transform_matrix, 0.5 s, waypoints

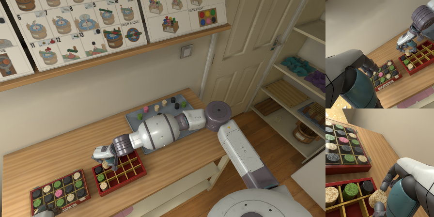R 730 266 71, 3 3 -100, 71 70 5, 15, tips 24 33 133, 26 82 136, 8 55 81. L 425 450 331, 0 -1 -100, -100 -1 0, 119, tips 21 14 152, 30 -130 154, 6 -130 154. Base. Camera 199 222 1024, 58 -32 -75, -47 -88 1
right matrix: -0.705 0.709 0.032 0.730 0.709 0.704 0.035 0.266 0.002 0.047 -0.999 0.071; gripper: 0.015; thumb: 0.024 0.033 0.133; index: 0.026 0.082 0.136; middle: 0.008 0.055 0.081
left matrix: 0.008 -1.000 0.002 0.425 -1.000 -0.008 -0.014 0.450 0.014 -0.002 -1.000 0.331; gripper: 0.119; thumb: 0.021 0.014 0.152; index: 0.030 -0.130 0.154; middle: 0.006 -0.130 0.154
base: 0.000 0.000 0.000

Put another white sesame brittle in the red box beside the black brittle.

right matrix: -0.711 0.702 0.035 0.731 0.703 0.711 0.025 0.264 -0.007 0.043 -0.999 0.040; gripper: 0.011; thumb: 0.024 0.035 0.132; index: 0.026 0.078 0.134; middle: 0.008 0.054 0.082
left matrix: 0.001 -1.000 -0.001 0.426 -1.000 -0.001 0.000 0.450 0.000 0.001 -1.000 0.331
